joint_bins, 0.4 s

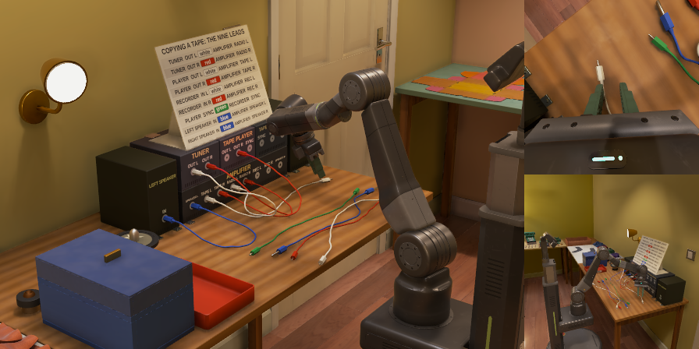R joints 11 38 71 -22 80 115, 551 -244 847, -20 -34 -92, -86 51 0, 26. Torso joints 242. Base. Camera -775 1728 1738, 58 -74 -35, -79 -62 -1

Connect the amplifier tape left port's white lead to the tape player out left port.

129 126 132 114 119 107 50 128 128 128 128
